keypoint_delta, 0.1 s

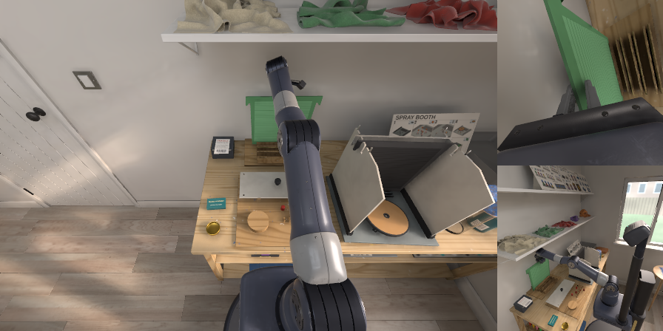R 172 466 822, 32 81 50, -2 53 -85, 21. Base. Head 0 49. Camera 786, 0 75 66, 100 0 0

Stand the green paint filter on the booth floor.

R499513509502501494502482530 B500500500
